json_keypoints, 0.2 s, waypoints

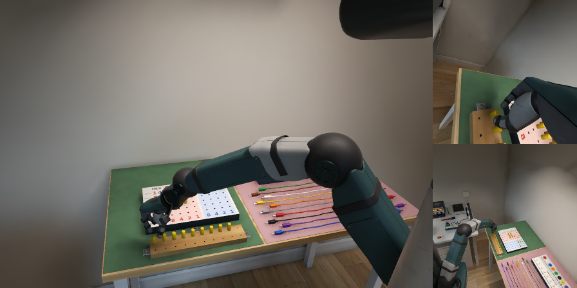R 402 549 59, 0 0 -100, 55 84 0, 11, tips 15 29 124, 15 65 126, 6 44 74. Camera -274 411 692, 89 -5 -45, -4 -100 3
{"arm": {"points": [401.9, 549.5, 179.4, 393.4, 536.5, 59.4, 410.2, 562.1, 59.3], "thumb": [14.8, 28.7, 124.4], "index": [15.0, 64.6, 125.6], "middle": [6.2, 43.9, 74.4]}}

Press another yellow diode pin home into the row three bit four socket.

{"arm": {"points": [400.3, 550.7, 168.0, 392.1, 537.3, 48.1, 408.9, 563.1, 48.0], "thumb": [14.8, 28.3, 124.3], "index": [14.5, 65.1, 125.3], "middle": [6.0, 44.0, 73.8]}}
